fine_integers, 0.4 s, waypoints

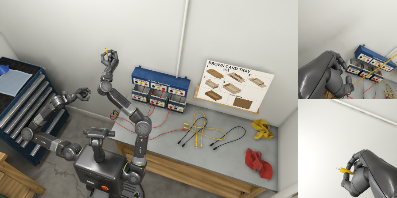R 507 107 761, 60 72 35, 77 -64 0, 1, tips 19 35 106, 20 57 108, 7 45 63, -10 43 56, -22 42 50. L 429 261 372, 31 -85 -42, -94 -34 0, 10, tips 17 -29 107, 18 -65 108, 6 -43 74, -10 -40 66, -21 -39 60. Base. Camera -314 -444 1602, 56 20 -81, 33 -94 -1
50666,10675,76146,-13455,-6266,-19271,112,1886,3485,10612,1951,5658,10761,665,4536,6293,-1043,4258,5586,-2210,4188,5048,42896,26132,37200,18282,-12773,11634,960,1718,-2929,10657,1751,-6452,10787,623,-4326,7420,-974,-4007,6580,-2128,-3889,5971,0,0,0

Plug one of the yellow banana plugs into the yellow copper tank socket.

50667,10672,76148,-13458,-6266,-19269,25,2128,5184,9616,2149,4140,9747,667,4448,6265,-1064,4284,5581,-2170,4189,5035,42917,26068,37127,18271,-12804,11676,1046,1705,-2895,10660,1725,-6540,10729,617,-4351,7286,-989,-4007,6515,-2084,-3921,5910,62,13,-2
